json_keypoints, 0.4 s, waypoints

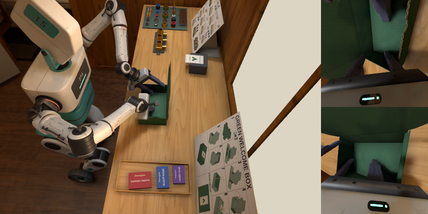R 497 0 19, 23 51 -83, 6 -86 -51, 0. L 509 122 59, 65 20 -73, -72 -13 -68, 75. Base. Camera 595 -702 1029, -4 58 -81, 99 11 2
{"right": {"points": [468.9, -60.9, 118.7, 496.1, 8.8, 24.3, 497.2, -8.3, 14.1]}, "left": {"points": [430.5, 97.6, 146.8, 474.7, 116.1, 27.0, 543.0, 128.1, 91.5]}, "base": [0.0, 0.0, 0.000]}

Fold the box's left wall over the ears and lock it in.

{"right": {"points": [469.5, -60.7, 114.1, 495.9, 7.9, 18.7, 497.1, -9.6, 8.6]}, "left": {"points": [432.1, 100.6, 128.7, 472.1, 119.8, 7.4, 543.0, 131.2, 70.0]}}
